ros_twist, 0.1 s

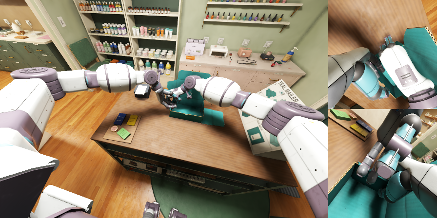R 713 101 39, 7 0 -100, 5 100 0, 4, tips 21 47 152, 29 70 153, 5 72 153. L 643 69 131, 0 -94 -34, 1 -34 94, 45, tips 21 -22 154, 30 -94 155, 6 -82 153. Base. Head 14 49. Camera 108 19 661, 64 16 -75, 25 -97 0

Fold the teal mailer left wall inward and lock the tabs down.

right_twist: {linear: {x: 0.000, y: 0.000, z: 0.000}, angular: {x: 0.00, y: 0.00, z: 0.00}}
right_gripper: {position: 0.000}
right_thumb: {thumb_x: 0.000, thumb_y: 0.000, thumb_z: 0.000}
right_index: {index_x: 0.000, index_y: 0.000, index_z: 0.000}
right_middle: {middle_x: 0.003, middle_y: -0.009, middle_z: -0.009}
left_twist: {linear: {x: 0.000, y: 0.000, z: 0.000}, angular: {x: 0.00, y: 0.00, z: 0.00}}
left_gripper: {position: 0.059}
left_thumb: {thumb_x: 0.000, thumb_y: 0.000, thumb_z: 0.000}
left_index: {index_x: 0.000, index_y: 0.000, index_z: 0.000}
left_middle: {middle_x: 0.000, middle_y: -0.018, middle_z: 0.001}
cmd_vel: {linear: {x: 0.000, y: 0.000}, angular: {z: 0.00}}
head: {pan: 0.00, tilt: 0.00}
